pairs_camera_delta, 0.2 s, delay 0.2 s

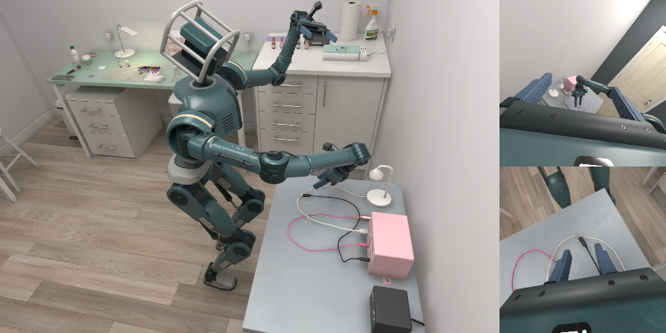R 261 56 1239, -48 46 75, 44 -61 66, 44. L 285 -510 1293, 32 65 -69, -91 2 -41, 110. Base. Camera 962, -7 -76 -65

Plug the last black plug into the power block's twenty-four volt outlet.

R: position x=-2 y=+14 z=+33 rotation rx=-1.7 ry=-16.6 rz=-14.6 | L: position x=+0 y=+0 z=+0 | base forward=+0 left=+0 turn_left=+0.0
